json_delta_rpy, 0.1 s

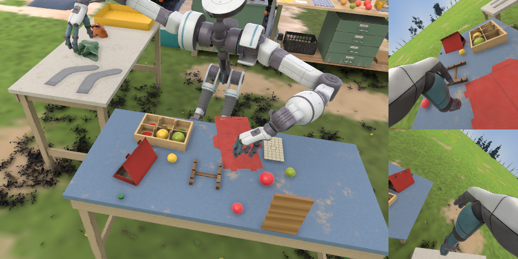R 643 -559 419, 0 0 -100, 100 0 0, 119, tips 21 -14 152, 30 130 154, 6 130 155. L 748 363 117, 4 -6 -100, -55 83 -7, 32, tips 21 -21 154, 22 -94 155, 9 -54 93. Base. Camera 1735 455 1074, -71 -25 -65, -38 92 6

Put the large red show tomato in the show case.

{"left": {"position": {"x": 2.4, "y": 21.7, "z": -3.9}, "rotation": {"roll": -0.3, "pitch": -0.3, "yaw": 3.8}}}
